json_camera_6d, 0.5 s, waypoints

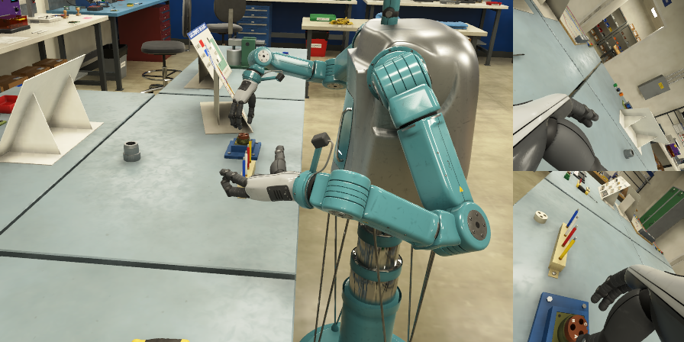R -42 -161 1614, -2 91 41, -59 32 -74, 46, tips 15 16 124, 24 77 126, 6 77 125. L -7 -15 940, -27 -44 85, 90 -42 7, 96, tips 15 12 123, 21 -106 124, 4 -106 125. Base. Camera 619, 2 -91 -41
{"right": {"position": [-0.042, -0.161, 1.614], "rotation": [0.805, 0.255, -0.535, -0.593, 0.317, -0.741], "gripper": 0.046, "thumb": [0.015, 0.016, 0.124], "index": [0.024, 0.077, 0.126], "middle": [0.006, 0.077, 0.125]}, "left": {"position": [-0.007, -0.015, 0.940], "rotation": [-0.332, -0.789, -0.517, 0.903, -0.424, 0.067], "gripper": 0.096, "thumb": [0.015, 0.012, 0.123], "index": [0.021, -0.106, 0.124], "middle": [0.004, -0.106, 0.125]}, "base": [0.000, 0.000, 0.000]}

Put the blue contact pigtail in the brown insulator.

{"right": {"position": [-0.042, -0.163, 1.613], "rotation": [0.805, 0.254, -0.536, -0.593, 0.316, -0.741], "gripper": 0.055, "thumb": [0.015, 0.000, 0.125], "index": [0.019, 0.095, 0.126], "middle": [0.005, 0.053, 0.104]}, "left": {"position": [-0.007, -0.015, 0.940], "rotation": [-0.332, -0.789, -0.517, 0.903, -0.424, 0.067], "gripper": 0.096, "thumb": [0.015, 0.012, 0.123], "index": [0.021, -0.106, 0.124], "middle": [0.004, -0.106, 0.125]}, "base": [0.000, 0.000, 0.000]}
